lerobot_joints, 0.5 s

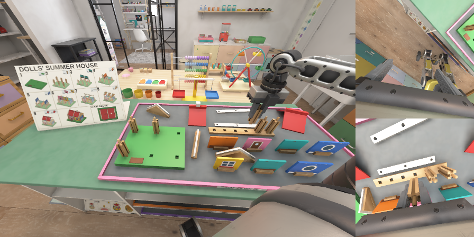R joints 83 96 -81 106 -89 91 -141, 325 -491 122, 0 0 -100, -48 -88 0, 21. L joints 21 114 17 126 -48 104 -139, 243 322 318, 0 0 -100, 0 -100 0, 110. Torso joints 364. Base. Head -25 42. Camera 116 -36 444, 67 -31 -67, -42 -91 0
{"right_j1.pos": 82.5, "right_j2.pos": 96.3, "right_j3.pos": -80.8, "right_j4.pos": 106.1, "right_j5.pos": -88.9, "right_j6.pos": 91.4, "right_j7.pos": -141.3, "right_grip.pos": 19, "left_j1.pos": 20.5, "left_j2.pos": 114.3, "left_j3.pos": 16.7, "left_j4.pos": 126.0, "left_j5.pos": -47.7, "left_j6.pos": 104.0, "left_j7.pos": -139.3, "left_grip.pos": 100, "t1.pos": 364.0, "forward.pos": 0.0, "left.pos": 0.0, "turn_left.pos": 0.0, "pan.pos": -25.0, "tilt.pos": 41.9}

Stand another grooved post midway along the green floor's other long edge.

{"right_j1.pos": 82.8, "right_j2.pos": 89.1, "right_j3.pos": -76.8, "right_j4.pos": 117.1, "right_j5.pos": -87.5, "right_j6.pos": 95.4, "right_j7.pos": -123.2, "right_grip.pos": 0, "left_j1.pos": 20.5, "left_j2.pos": 114.2, "left_j3.pos": 16.7, "left_j4.pos": 126.0, "left_j5.pos": -47.7, "left_j6.pos": 104.0, "left_j7.pos": -139.3, "left_grip.pos": 100, "t1.pos": 364.1, "forward.pos": 0.0, "left.pos": 0.0, "turn_left.pos": 0.0, "pan.pos": -25.0, "tilt.pos": 41.9}
